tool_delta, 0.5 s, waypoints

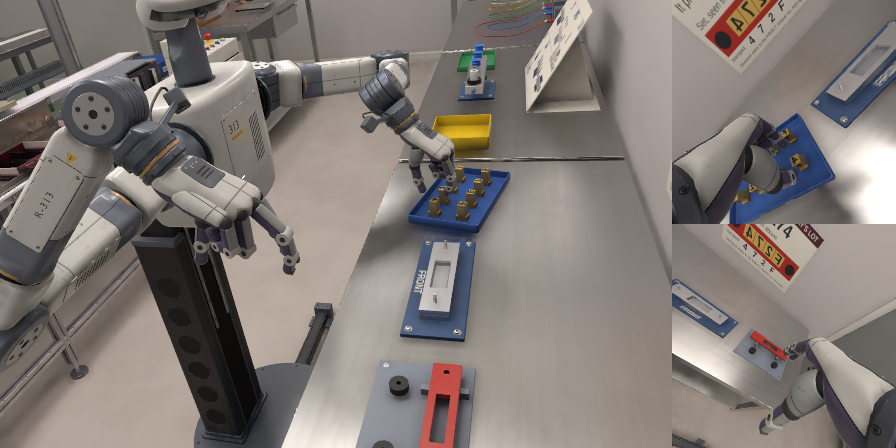R -161 355 552, 0 100 0, 96 0 -27, 96, tips 15 -12 123, 24 105 124, 6 106 125, -10 40 66, -21 39 60. L 126 546 1024, 0 100 0, -87 0 49, 21, tips 15 -22 125, 15 -72 125, 6 -44 74, -10 -40 66, -22 -39 60. Base. Camera 612, -7 51 86, 99 14 0

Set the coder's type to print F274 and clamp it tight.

Rt500500500i500500500m500500500r500500500l500500500 L501500519500500500493t500494500i500504500m500500500r500500500l500500500 B500500500
